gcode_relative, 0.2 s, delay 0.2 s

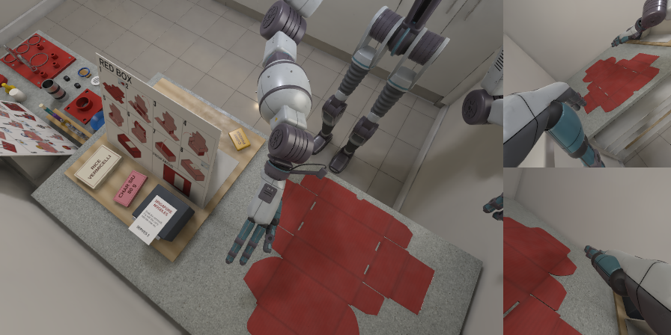R 833 56 908, 27 2 -96, 94 20 27, 35, tips 73 128 92, 37 177 121, 7 190 126. L 410 440 1063, 0 0 -100, -100 0 0, 119, tips 21 13 152, 30 -130 154, 6 -130 154. Base. Camera 925 130 1620, -26 -26 -93, -67 74 -2

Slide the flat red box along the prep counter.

T1 G91 G1 X20.9 Y13.4 Z-27.1 A0.0 B-3.5 C2.6 S34.9
